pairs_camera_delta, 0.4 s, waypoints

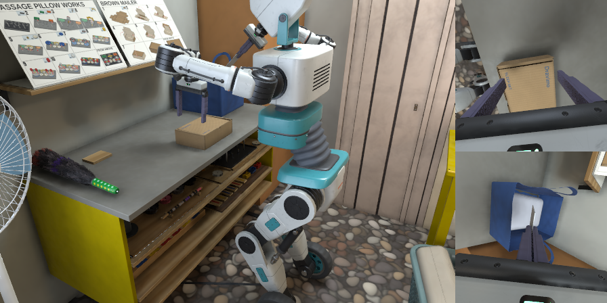R 59 -522 1857, -61 52 60, -63 -77 2, 1. L -161 -156 1525, -5 89 46, -86 -28 43, 120. Base. Camera 624, -2 -91 -42

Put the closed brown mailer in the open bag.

R: position x=+6 y=-6 z=+17 rotation rx=+1.0 ry=+1.6 rz=+1.5 grip=-1 | L: position x=+10 y=+1 z=+0 rotation rx=-2.0 ry=+0.7 rz=-2.6 | base forward=+0 left=+0 turn_left=+0.0
